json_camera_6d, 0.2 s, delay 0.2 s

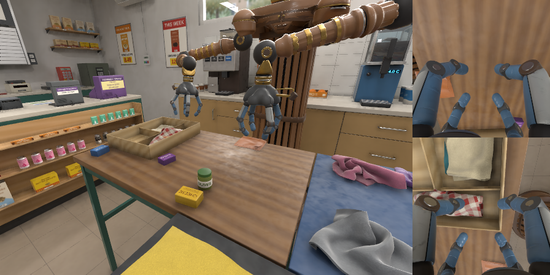R -122 -149 1125, -9 97 22, 98 4 21, 98, tips 0 -59 179, 58 0 179, 0 59 179, -59 0 179. L 209 -27 742, 2 93 36, 19 35 -92, 81, tips 0 50 179, 50 0 178, 0 -50 179, -50 0 179. Base. Camera 391, -2 -93 -36
{"right": {"position": [-0.122, -0.149, 1.125], "rotation": [-0.194, -0.229, 0.954, 0.977, 0.040, 0.208], "gripper": 0.098, "thumb": [0.000, -0.059, 0.179], "index": [0.058, 0.000, 0.179], "middle": [0.000, 0.059, 0.179], "ring": [-0.059, 0.000, 0.179]}, "left": {"position": [0.209, -0.027, 0.742], "rotation": [0.982, -0.084, 0.169, 0.188, 0.347, -0.919], "gripper": 0.081, "thumb": [0.000, 0.050, 0.179], "index": [0.050, 0.000, 0.178], "middle": [0.000, -0.050, 0.179], "ring": [-0.050, 0.000, 0.179]}, "base": [0.000, 0.000, 0.000]}

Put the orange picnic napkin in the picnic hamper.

{"right": {"position": [-0.041, -0.140, 1.098], "rotation": [-0.196, -0.183, 0.963, 0.974, 0.075, 0.212], "gripper": 0.098, "thumb": [0.000, -0.059, 0.179], "index": [0.059, 0.000, 0.179], "middle": [0.000, 0.058, 0.179], "ring": [-0.059, 0.000, 0.179]}, "left": {"position": [0.209, -0.027, 0.741], "rotation": [0.982, -0.084, 0.169, 0.188, 0.346, -0.919], "gripper": 0.081, "thumb": [0.000, 0.050, 0.179], "index": [0.050, 0.000, 0.179], "middle": [0.000, -0.050, 0.179], "ring": [-0.050, -0.001, 0.179]}, "base": [0.000, 0.000, 0.000]}
